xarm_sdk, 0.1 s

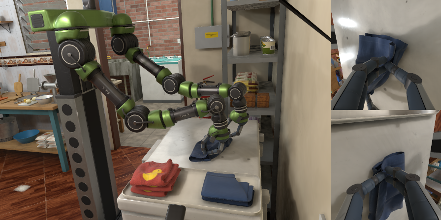R 597 -106 47, -49 12 -87, -86 11 50, 0, tips 0 -10 144, 12 6 147, -12 5 147. L 666 71 51, -50 -4 -87, 86 6 -50, 0, tips 0 6 145, 12 -6 147, -12 -5 147. Base. Camera 792 -1156 598, -32 90 -30, 95 31 -9
right.set_servo_cartesian([596.7, -105.5, 46.5, 150.2, 2.6, -98.8])
right.set_gripper_position(0)
right.move_thumb(0.0, -10.4, 144.4)
right.move_index(11.5, 5.9, 146.8)
right.move_middle(-11.5, 5.5, 147.1)
left.set_servo_cartesian([666.3, 71.1, 50.9, -150.0, 0.0, 94.1])
left.set_gripper_position(0)
left.move_thumb(0.0, 6.4, 145.0)
left.move_index(11.5, -6.0, 147.2)
left.move_middle(-11.5, -4.5, 146.9)
base.move(0.0, 0.0, 0.0)

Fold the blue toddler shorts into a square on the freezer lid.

right.set_servo_cartesian([600.0, -106.1, 40.4, 149.9, 2.3, -98.9])
right.move_thumb(0.0, -0.7, 140.3)
right.move_index(11.5, -3.6, 142.5)
right.move_middle(-11.5, -5.3, 142.3)
left.set_servo_cartesian([670.8, 70.6, 40.6, -150.0, 0.2, 94.1])
left.move_thumb(0.0, -4.5, 140.1)
left.move_index(11.5, 4.8, 142.3)
left.move_middle(-11.5, 4.7, 142.7)
base.move(0.0, 0.1, 0.0)
